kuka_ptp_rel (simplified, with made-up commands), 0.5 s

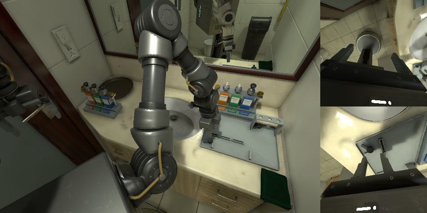R joints 142 24 104 136 20 5 84, 147 -596 88, -16 -15 -97, 44 -90 7, 38. L joints 156 -3 -114 97 -49 62 -161, 387 -22 343, 0 0 -100, 0 -100 0, 110. Torso joints 610. Base. Camera -101 -212 690, 62 -33 -71, -54 -84 -9

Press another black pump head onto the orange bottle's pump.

R: PTP_REL {A1 -2.51, A2 1.08, A3 2.78, A4 1.42, A5 -1.33, A6 -4.49, A7 -10.51}
L: PTP_REL {A1 -0.08, A2 0.17, A3 0.01, A4 0.21, A5 0.03, A6 -0.17, A7 0.04}
